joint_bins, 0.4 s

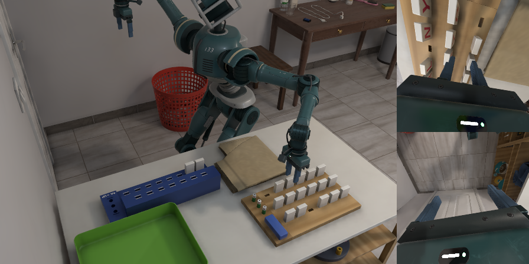R joints -15 136 41 95 -44 101 -148, 381 -293 417, 0 0 -100, 0 100 0, 110. L joints 84 114 -90 81 -88 83 -42, 181 711 114, 1 4 -100, -14 -99 -4, 37. Torso joints 342. Base. Camera 1084 1366 1141, -45 -65 -61, -82 57 0

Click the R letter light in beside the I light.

128 128 128 129 128 127 128 255 131 122 121 58 136 125 64 86 129 128 128 128
